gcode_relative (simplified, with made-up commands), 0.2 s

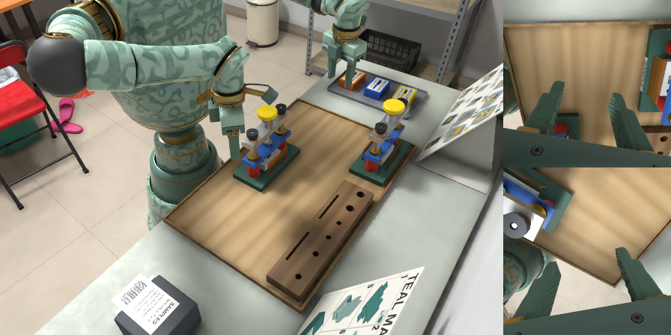R 401 -167 207, 0 0 -100, 71 -71 0, 62. L 457 224 190, 0 0 -100, 97 -24 0, 50. Base. Camera 870 -676 822, -45 54 -71, 79 61 -4

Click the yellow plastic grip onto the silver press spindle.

M2
